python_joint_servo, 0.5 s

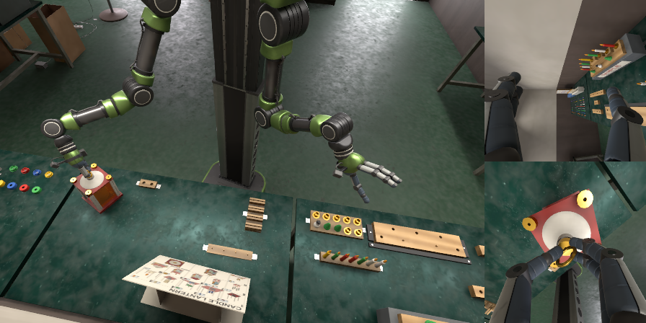R joints 32 23 69 40 -93 88, 561 -438 232, 2 -1 -100, -48 -88 0, 10, tips 0 -12 142, 12 14 146, -12 15 146. L joints 59 -5 132 -1 -85 0, 339 664 512, 49 86 -14, -7 -12 -99, 126, tips 0 75 145, 12 -74 147, -12 -74 147. Torso joints 832. Base. Camera 852 406 1176, -54 -21 -81, -39 92 3
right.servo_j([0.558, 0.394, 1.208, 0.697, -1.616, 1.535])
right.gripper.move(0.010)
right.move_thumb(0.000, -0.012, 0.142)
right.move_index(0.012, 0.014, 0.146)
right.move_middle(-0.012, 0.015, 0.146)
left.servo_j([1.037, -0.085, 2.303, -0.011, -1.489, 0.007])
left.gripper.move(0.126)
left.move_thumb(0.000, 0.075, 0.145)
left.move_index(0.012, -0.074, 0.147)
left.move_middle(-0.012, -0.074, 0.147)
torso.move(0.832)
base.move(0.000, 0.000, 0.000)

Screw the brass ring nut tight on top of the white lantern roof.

right.servo_j([0.555, 0.406, 1.151, 0.698, -1.595, 1.523])
right.gripper.move(0.000)
right.move_thumb(0.000, 0.013, 0.128)
right.move_index(0.012, -0.009, 0.135)
right.move_middle(-0.012, -0.009, 0.134)
left.servo_j([1.035, -0.082, 2.305, -0.013, -1.493, 0.008])
torso.move(0.831)
